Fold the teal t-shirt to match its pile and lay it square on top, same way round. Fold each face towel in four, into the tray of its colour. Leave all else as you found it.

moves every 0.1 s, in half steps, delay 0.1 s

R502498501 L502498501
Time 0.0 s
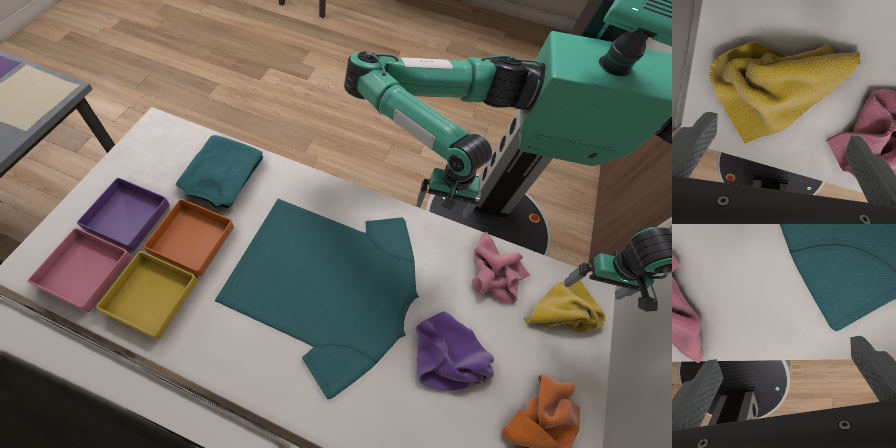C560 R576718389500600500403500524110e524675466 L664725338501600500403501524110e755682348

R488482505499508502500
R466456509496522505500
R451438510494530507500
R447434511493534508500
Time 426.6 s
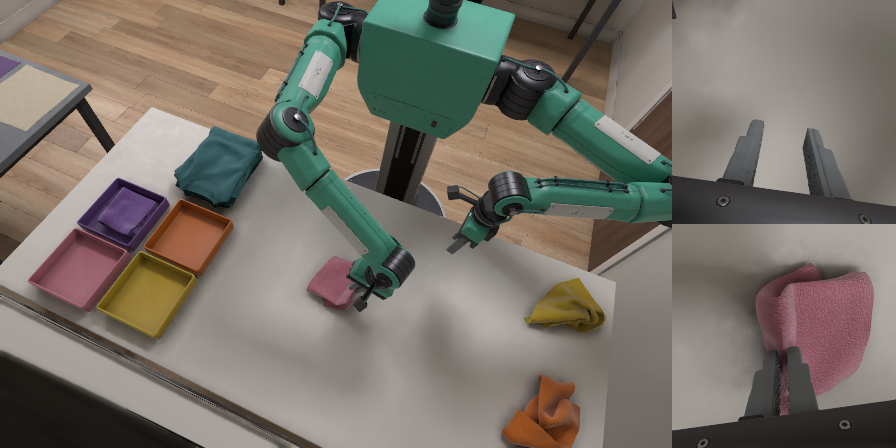C560 R522750346468594514415465538007e479658398 L580718363476597495552517584034e685666368

R518512495
R516514494501500502500
R519514493
R518512495501498502500
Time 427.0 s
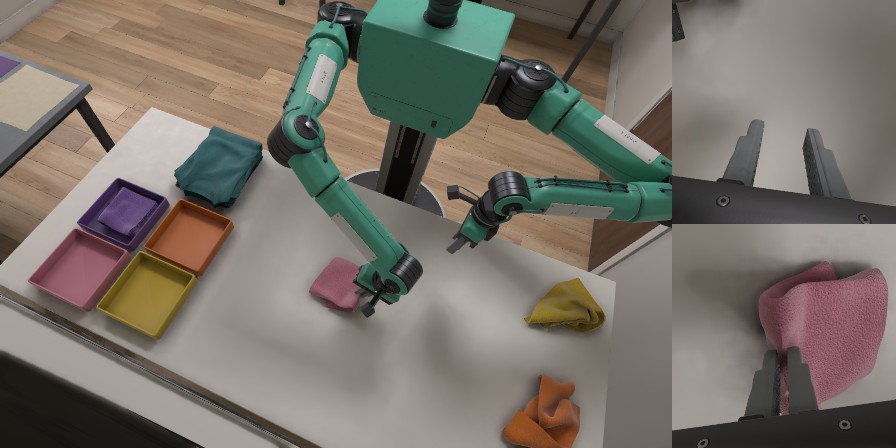C560 R526753344467593515415463538007e484662396 L580718363476597495552517584034e685666368

R516510494
R509506498499500502500
R504502501
hold
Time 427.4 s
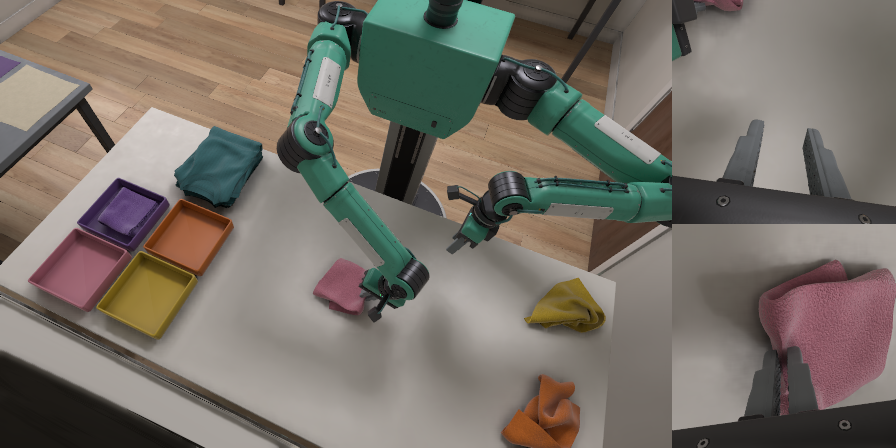C560 R528755343466593515415462537007e488664396 L580718363476597495552517584034e685666368

hold
R499496502500500500515
R499494502
R499492502497500497500
R499490502496500493500
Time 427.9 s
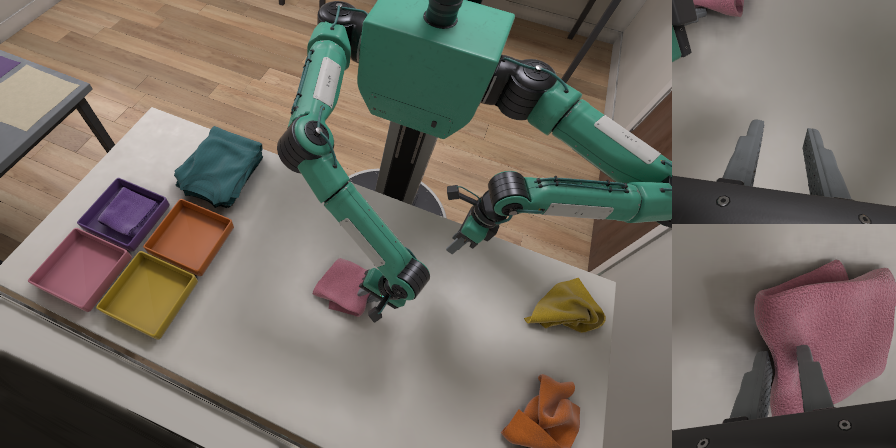C560 R528754343466593515415463537022e487663396 L580718363476597495552517584034e685666368

R499482502497500491500
R501476502498500493500e488480505
R502474501496500493500
R504472501496500493500
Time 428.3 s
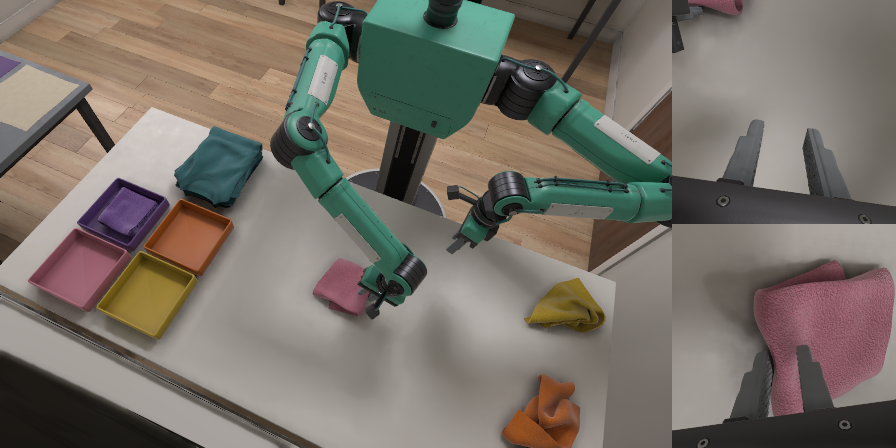C560 R528751343471595513413468538022e484659396 L579718363476597495552517584034e685666368

R502472501498500493500
R499470502498502493504
R484464504495512490500
R471454506493524489505
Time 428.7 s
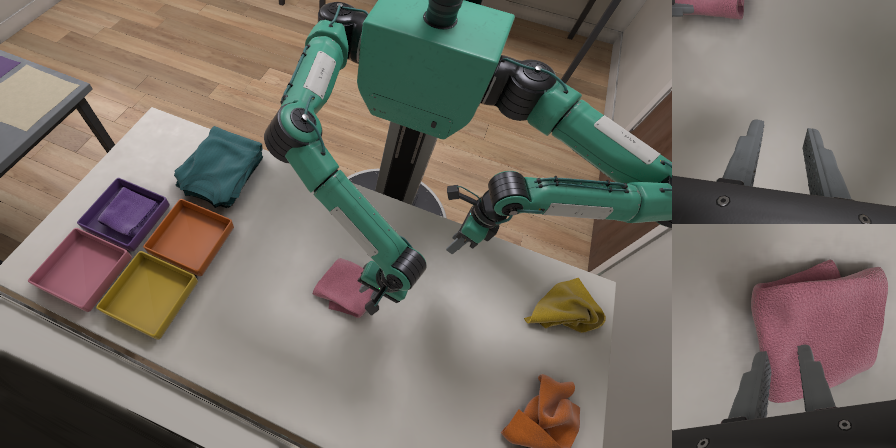C560 R529745343476597511412474540026e478655398 L580718363476597495552517584034e685666368

R461446505493530489500
R460444507495530490504
R462444508495530490500
R463446506492530491505
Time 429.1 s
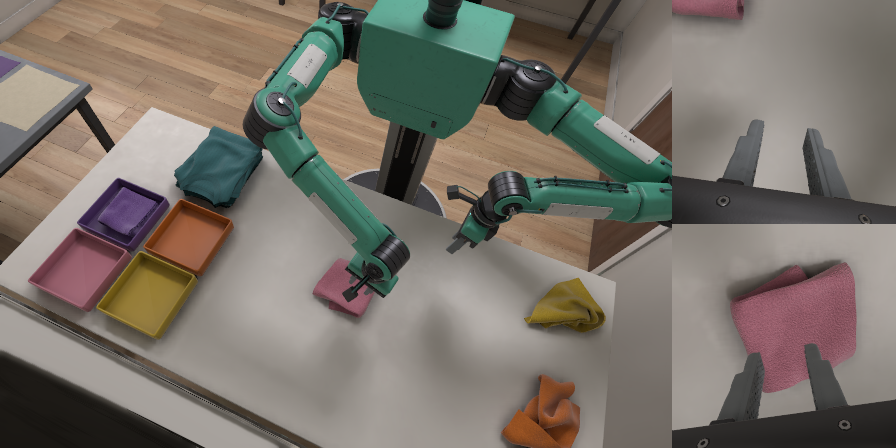C560 R521734344486599510421483559035e466649403 L579718363476597495552517584034e685666368

R463446506492530491500
R460446507495528490500 L497498503
R449456518498528487500 L486498504501494498500
R439470530501528484500 L475498505499486498500
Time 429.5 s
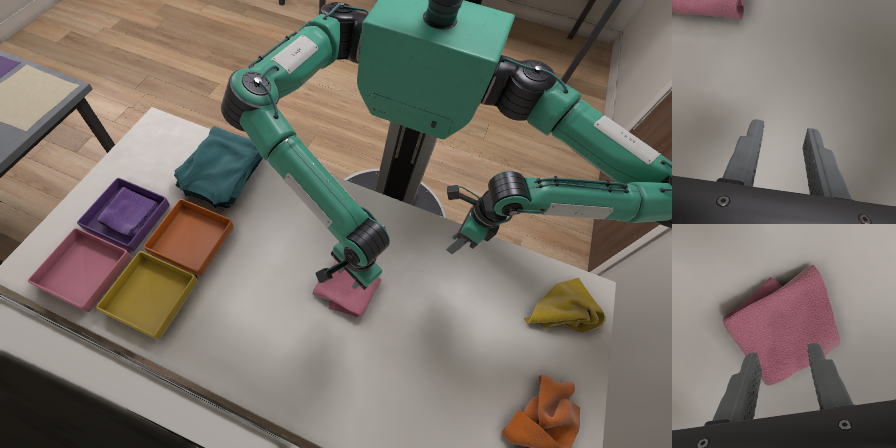C560 R513723345494600507434491575040e455643410 L579718363476597495552517584034e684666367

R430478538503528482500e424498551 L469498505499484496500
R430476538503528482500e427496556 L469498505499484496500
R433474536503528482500e431500557 L470498504499482496500
R435476537503526482503e434506560 L471500506501482496500
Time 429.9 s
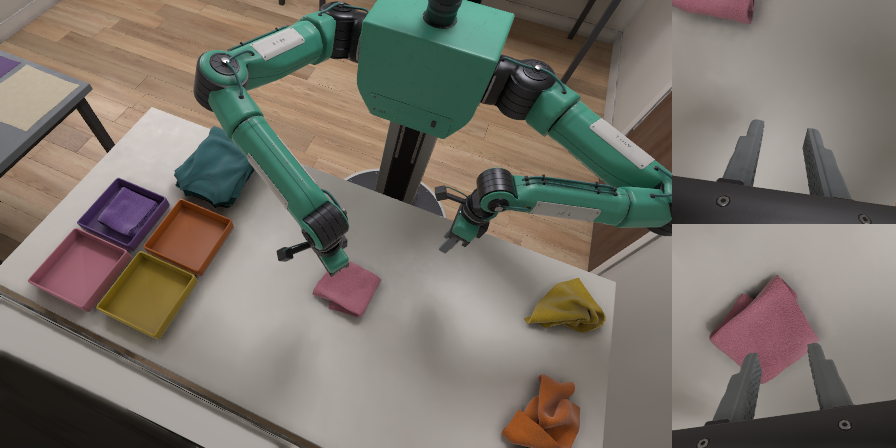C560 R497718353511599508453498588040e439642422 L572718364480598492540516590034e676666360

R433476536503526482500e438508561 L471498506501484496500
R433476534503526482500e441508566 L471498506499484496500
R433474534503528482500 L471498506499484496500
R433474536505528483500 L471498506501484498500
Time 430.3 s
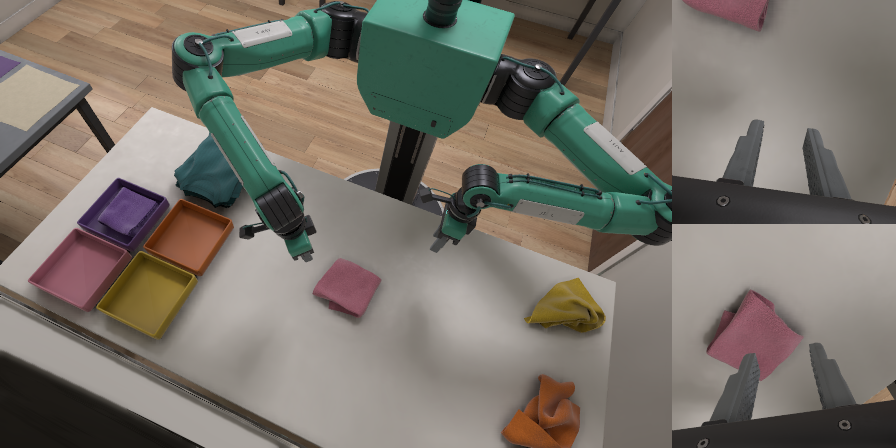C560 R485713359523597507468501595043e426643437 L567718364484598490531515594034e666666355

R433474534505528483500 L472498504501484498500
R433474534503526482500 L472498504499482496500
R433476534503526482500 L471498506499482496500
R436478533503526482500e469508564 L469500505499482496500
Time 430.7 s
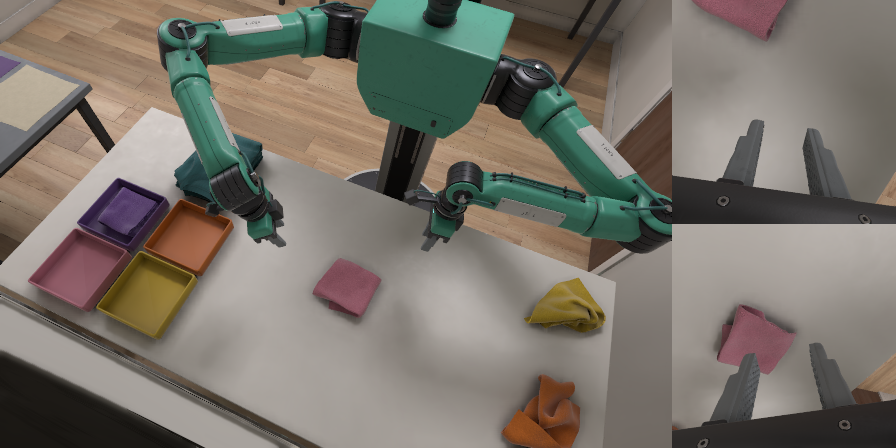C560 R471708366537593503488501599043e416646452 L561718365488599488519514597034e657666350

R449480531501524484500 L452512507501480496500
R463484527499520483500 L435526508501476496500
R469490526497518480500 L426532511503474497500
R469492526497518480500 L426532511503474497500e399514482
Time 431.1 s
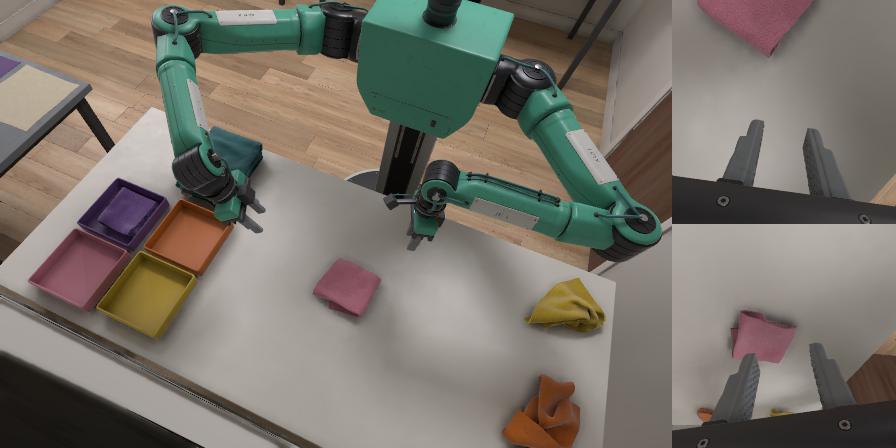C560 R461705371548587497505501600043e411649465 L550722366493599487504513599034e640669345

R471490527497520482500 L426532511501474496500
R474488526497520482500 L426530511501472496497
R472488525497518480500 L428532512503472497500
R470488524497518480500 L426530511503474497500
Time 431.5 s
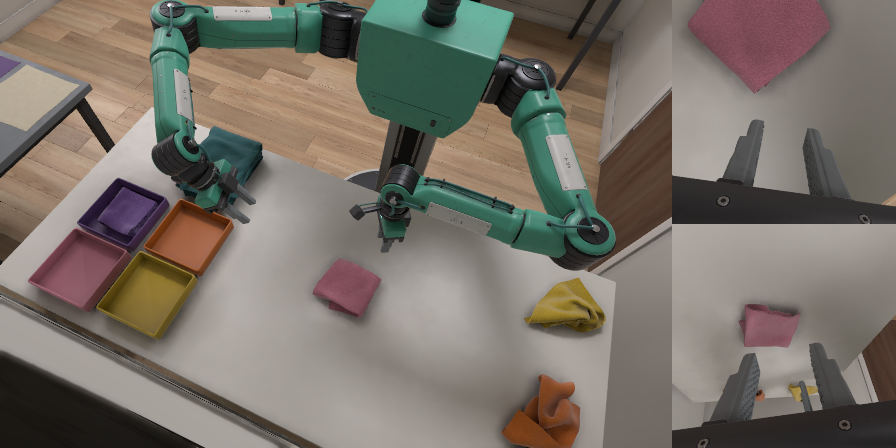C560 R454703377559580487519501598043e407653477 L533729368499599488484511598031e619673344

R470488524497518480500 L426532509501474496500
R474488524497518482500 L430530511501474496500
R483492516498514487500 L452530507
R494494507498508493500 L477528501
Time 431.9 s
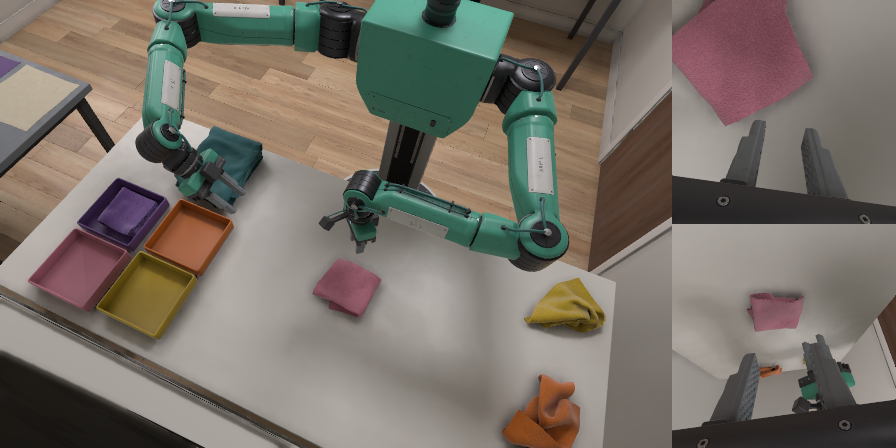C560 R447701382567571477532500595043e406656488 L518736371504599490467511594031e603677346

R502494501499504496500 L490528497499500502500e489510503
R504496501499504498500 L492528500
R499498504497504497500 L489528501
R496496505497504495500 L489526501
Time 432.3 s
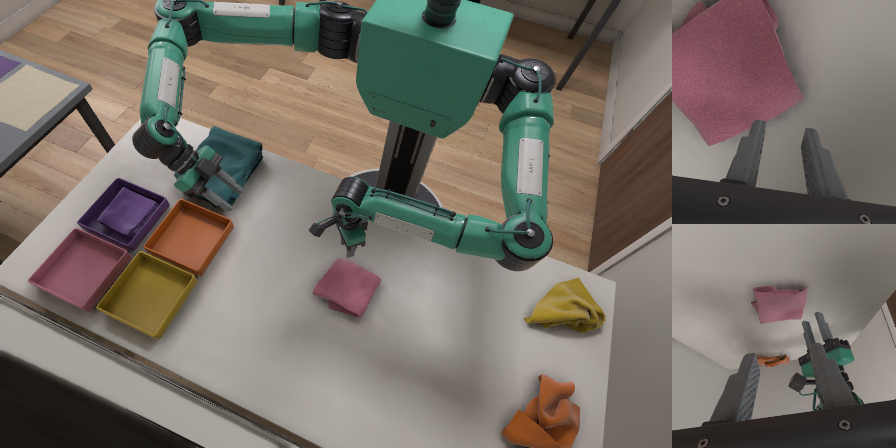C560 R447700382568568474536500593043e406657490 L515742370504599490466511594031e600680346

L494516500
hold
hold
hold
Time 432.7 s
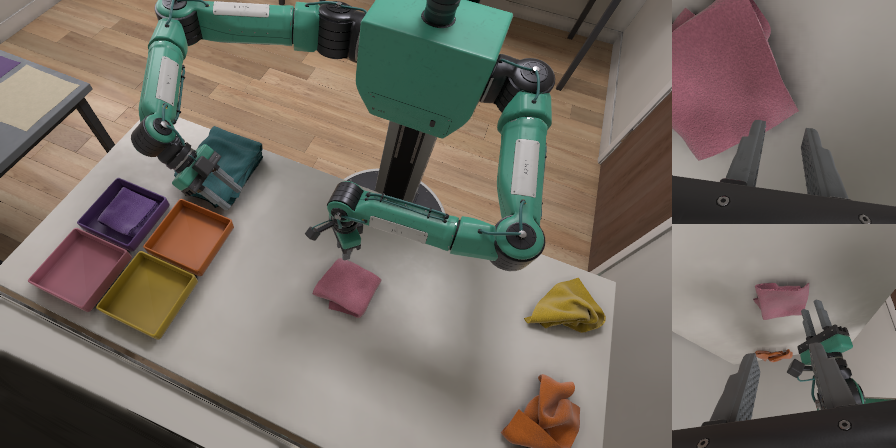C560 R446700382569567472537500593043e406658491 L513745370504599490466511594031e599681347

hold
hold
R504498501 L504498501
R506498500 L506498500
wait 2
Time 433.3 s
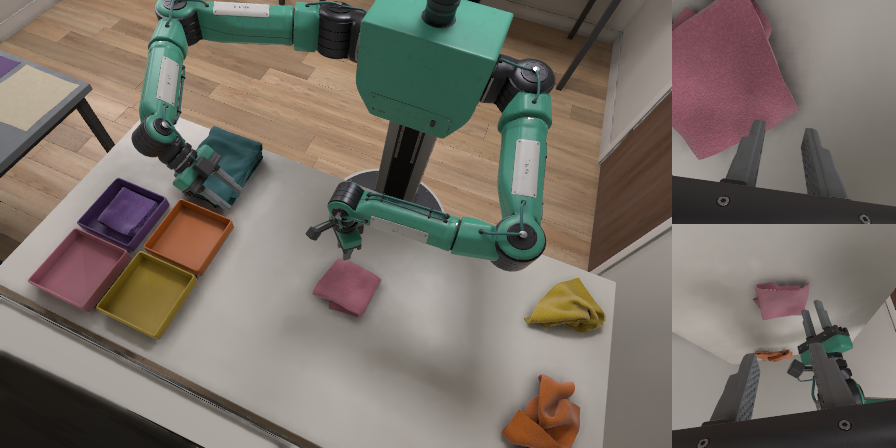C560 R447700382569567473537500593043e406658490 L514745370504599490466511594031e600681347

L502498501
hold
L502502501500502500500
L500512500500510500500
L498518499500516500500
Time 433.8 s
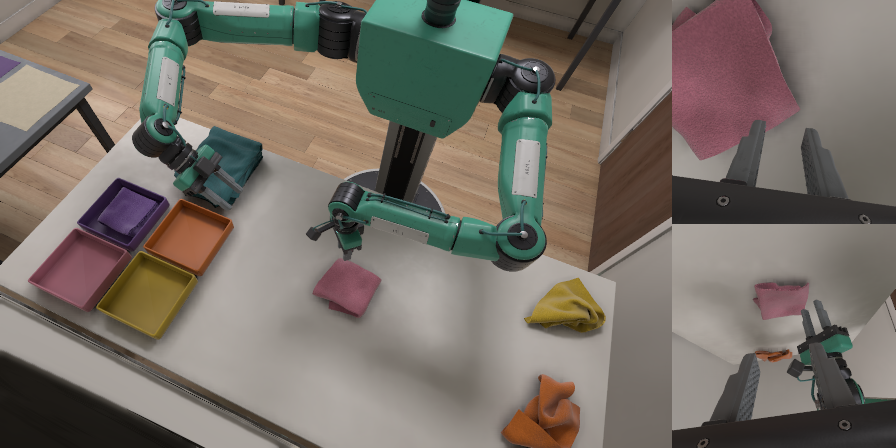C560 R447700382569567473537500593043e406658490 L514747370504599490469511595031e600682347

L498520501500518500500
L498518501500518500503
L498520501500518500500
L498520499499514502500
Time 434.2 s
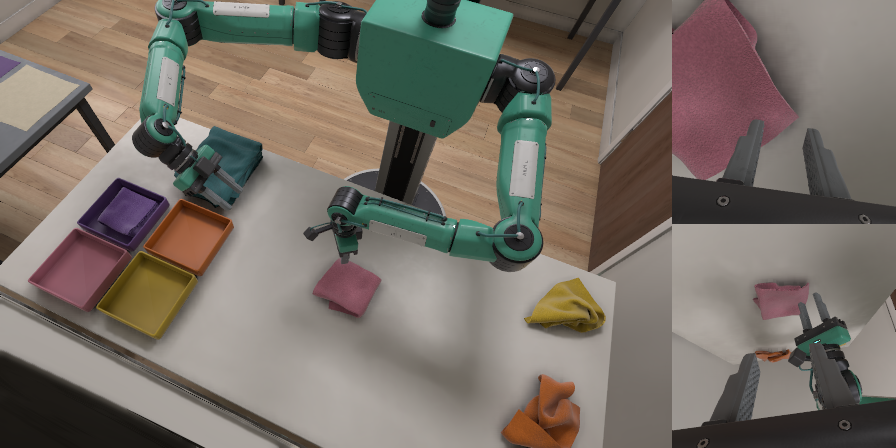C560 R447700382569567473537500593043e406658490 L513751370503599490482511598034e599684347

L500518500
R504496501 L502516501
L502516501
L502514501
